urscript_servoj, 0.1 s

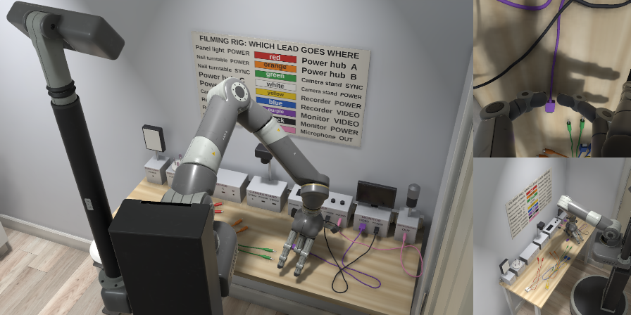R joints 4 68 -43 112 -86 -52 -65, 415 -279 25, 0 10 -100, -93 38 3, 15, tips 0 -20 158, 30 125 157, 0 18 160, -30 125 157. Torso joints 857. Base. Camera -809 -318 1312, 79 17 -59, 16 -99 -6
servoj([0.0615, 1.1864, -0.7421, 1.9531, -1.5016, -0.9101, -1.1279])
rq_move(230)
set_thumb([0.000, -0.020, 0.158])
set_index([0.030, 0.125, 0.157])
set_middle([0.000, 0.018, 0.160])
set_ring([-0.030, 0.125, 0.157])
set_torso([0.857])
set_base([0.000, 0.000, 0.0000])

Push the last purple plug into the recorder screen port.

servoj([0.0454, 1.2065, -0.7104, 1.9527, -1.4722, -0.8792, -1.1384])
set_thumb([0.000, -0.021, 0.158])
set_middle([0.000, 0.019, 0.160])
set_ring([-0.030, 0.125, 0.156])
